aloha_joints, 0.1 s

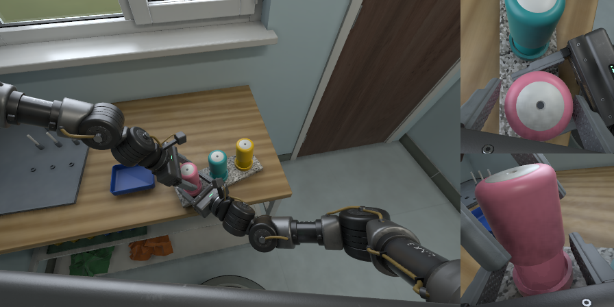R joints 37 9 -101 86 33 -21 -140, 460 156 49, 60 77 -22, 79 -61 0, 71. L joints 88 41 -124 117 -27 -14 83, 460 151 98, 17 -49 -86, -95 -33 0, 80. Torso joints 785. Base. Camera 123 5 691, 58 4 -81, 6 -100 0
[1.544, 0.708, -2.161, 2.043, -0.465, -0.252, 1.442, 0.73, 0.637, 0.159, -1.767, 1.504, 0.575, -0.360, -2.442, 0.65, 0.785, 0.000, 0.000, 0.000]

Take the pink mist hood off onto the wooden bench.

[1.544, 0.708, -2.161, 2.043, -0.465, -0.252, 1.442, 0.37, 0.637, 0.159, -1.767, 1.504, 0.575, -0.359, -2.442, 0.28, 0.785, 0.000, 0.000, 0.000]
